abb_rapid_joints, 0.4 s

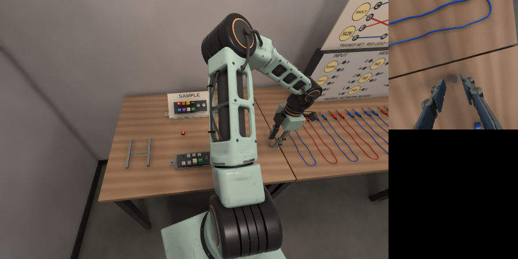R joints 11 55 -62 108 59 57 3, 298 -390 47, 0 1 -100, -97 23 0, 38. Torso joints 314. Base. Camera -7 109 666, 61 -22 -77, -34 -94 0
MoveAbsJ [11.1,54.9,-61.8,107.6,59.1,57.5,3.2], vmax, fine, tool0;
g_MoveTo 38.0;
Set_torso [314.0];
Set_base [0.0,0.0,0.0];

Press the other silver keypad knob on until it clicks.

MoveAbsJ [11.6,55.5,-60.8,107.9,60.1,56.5,2.6], vmax, fine, tool0;
Set_base [0.1,0.1,0.0];
